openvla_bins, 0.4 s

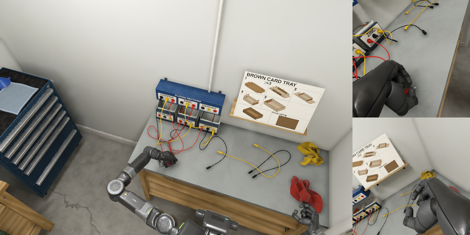R 560 421 1211, -53 -34 78, 81 -47 35, 9, tips 17 29 106, 18 64 108, 6 43 74, -10 40 66, -22 39 59. L -34 321 1730, 12 73 67, -87 40 -28, 1, tips 18 -35 105, 18 -58 107, 6 -43 73, -10 -40 65, -21 -39 59. Base. Camera 1602, -1 -59 -81

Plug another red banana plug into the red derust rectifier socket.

128 128 128 128 128 128 25 128 128 128 128 128 128 128 128 128 128 128 128 128 128 128 128 136 139 130 128 128 10 128 131 130 127 124 130 128 128 128 128 128 128 128 128 128 128 128 128
